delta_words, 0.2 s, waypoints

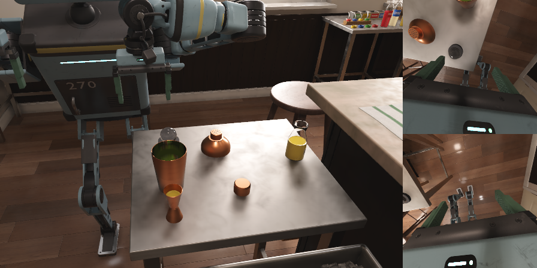R -487 299 667, 0 100 0, -98 0 -18, 110. L -144 352 718, 0 100 0, -98 0 -19, 110. Base. Camera 535, 0 55 84, 100 -1 0

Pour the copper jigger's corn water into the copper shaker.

R right 0 L right 0 B500501500
